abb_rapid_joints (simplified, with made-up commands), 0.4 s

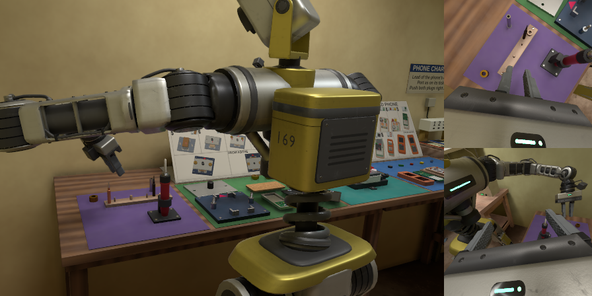R joints 37 35 -16 116 -55 87 -49, 320 -77 326, -35 91 -23, 92 38 8, 110. L joints 68 61 -75 99 -82 61 -44, 485 219 124, 19 -48 -85, -96 -28 -6, 24. Torso joints 420. Base. Camera -528 505 452, 82 -52 -24, -52 -85 5
T_ROB_R: MoveAbsJ [36.8,34.6,-16.1,115.5,-55.2,87.3,-48.6], v10, fine, tool0;
T_ROB_R: g_MoveTo 110.0;
T_ROB_L: MoveAbsJ [68.4,61.3,-75.0,98.6,-82.2,61.4,-43.9], v10, fine, tool0;
T_ROB_L: g_MoveTo 23.9;
Set_torso [420.3];
Set_base [0.0,0.0,0.0];

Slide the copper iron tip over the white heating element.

T_ROB_L: MoveAbsJ [60.6,61.5,-73.4,90.1,-76.5,50.3,-47.2], v150, fine, tool0;
